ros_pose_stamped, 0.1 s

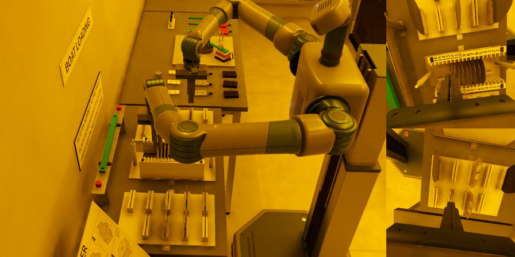R 500 -313 100, 0 0 -100, 100 0 0, 0. L 618 -1 103, 0 0 -100, -100 0 0, 4. Base. Camera 476 1219 1191, 1 -77 -63, -100 -2 2
right_pose: {position: {x: 0.5003, y: -0.3126, z: 0.0997}, orientation: {x: -0.707, y: -0.707, z: 0.002, w: 0.001}}
right_gripper: {position: 0.0000}
left_pose: {position: {x: 0.6184, y: -0.0014, z: 0.1027}, orientation: {x: -0.707, y: 0.707, z: 0.000, w: 0.002}}
left_gripper: {position: 0.0040}
base: {forward: 0.0000, left: 0.0000, turn_left: 0.000}

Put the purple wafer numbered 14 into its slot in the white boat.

right_pose: {position: {x: 0.4997, y: -0.3126, z: 0.1031}, orientation: {x: -0.707, y: -0.707, z: 0.002, w: 0.002}}
left_pose: {position: {x: 0.6180, y: -0.0015, z: 0.1030}, orientation: {x: -0.707, y: 0.707, z: -0.001, w: 0.002}}
left_gripper: {position: 0.0070}
base: {forward: 0.0001, left: 0.0000, turn_left: 0.000}
